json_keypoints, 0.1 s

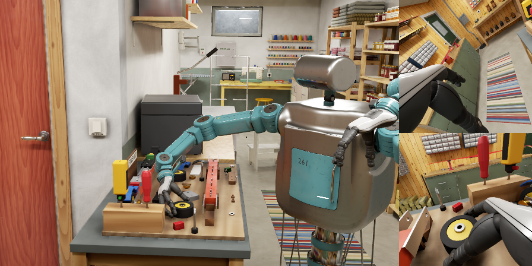R 501 -295 919, -20 74 -64, 97 26 0, 95, tips 15 -9 124, 24 100 126, 6 103 125. L 458 312 1217, 17 -5 -98, -95 25 -17, 96, tips 15 12 123, 21 -106 124, 4 -106 125. Base. Camera 1401 788 1495, -66 -72 -21, -74 67 1
{"right": {"points": [525.2, -384.1, 995.4, 445.6, -309.7, 918.8, 557.1, -279.9, 918.9], "thumb": [15.2, -8.6, 124.1], "index": [23.7, 100.3, 126.1], "middle": [6.1, 103.2, 124.9]}, "left": {"points": [438.0, 317.4, 1335.6, 402.8, 326.2, 1207.3, 513.3, 297.4, 1227.5], "thumb": [15.2, 12.0, 123.1], "index": [21.2, -105.7, 124.2], "middle": [4.1, -106.2, 125.3]}, "base": [0.0, 0.0, 0.000]}

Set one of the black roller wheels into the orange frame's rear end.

{"right": {"points": [524.7, -383.4, 995.1, 448.2, -308.2, 918.5, 553.5, -280.0, 918.6], "thumb": [15.2, -4.1, 124.1], "index": [23.7, 100.3, 125.1], "middle": [6.1, 98.2, 124.9]}, "left": {"points": [438.0, 317.4, 1335.6, 402.7, 326.3, 1207.4, 513.3, 297.4, 1227.5]}, "base": [0.1, 0.1, 0.000]}
